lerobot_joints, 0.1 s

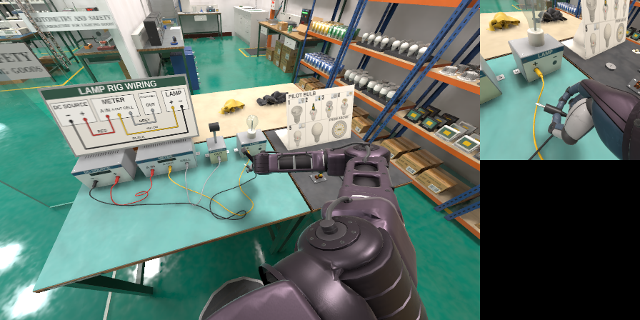R joints 39 72 -67 113 28 -68 146, 460 -346 882, 43 29 -85, 21 -95 -22, 3, tips 16 27 90, 17 47 92, 5 38 53, -8 36 47, -18 35 43. Torso joints 718. Base. Camera 115 -49 1438, 56 -39 -74, -57 -82 0
{"j1.pos": 38.9, "j2.pos": 72.3, "j3.pos": -67.3, "j4.pos": 113.4, "j5.pos": 27.7, "j6.pos": -68.5, "j7.pos": 145.7, "grip.pos": 4, "thumb_x.pos": 16.3, "thumb_y.pos": 26.8, "thumb_z.pos": 89.8, "index_x.pos": 17.5, "index_y.pos": 46.8, "index_z.pos": 91.7, "middle_x.pos": 5.4, "middle_y.pos": 37.6, "middle_z.pos": 52.8, "ring_x.pos": -8.1, "ring_y.pos": 35.7, "ring_z.pos": 47.2, "little_x.pos": -18.3, "little_y.pos": 35.2, "little_z.pos": 42.8, "t1.pos": 717.6, "forward.pos": 0.0, "left.pos": 0.0, "turn_left.pos": 0.0}

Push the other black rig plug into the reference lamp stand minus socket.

{"j1.pos": 39.6, "j2.pos": 70.8, "j3.pos": -65.2, "j4.pos": 106.0, "j5.pos": 32.2, "j6.pos": -69.3, "j7.pos": 147.6, "grip.pos": 0, "thumb_x.pos": 17.8, "thumb_y.pos": 36.8, "thumb_z.pos": 85.1, "index_x.pos": 17.9, "index_y.pos": 36.7, "index_z.pos": 85.4, "middle_x.pos": 5.4, "middle_y.pos": 37.6, "middle_z.pos": 52.7, "ring_x.pos": -8.2, "ring_y.pos": 35.0, "ring_z.pos": 47.8, "little_x.pos": -18.1, "little_y.pos": 35.3, "little_z.pos": 42.8, "t1.pos": 717.6, "forward.pos": 0.0, "left.pos": 0.1, "turn_left.pos": 0.0}
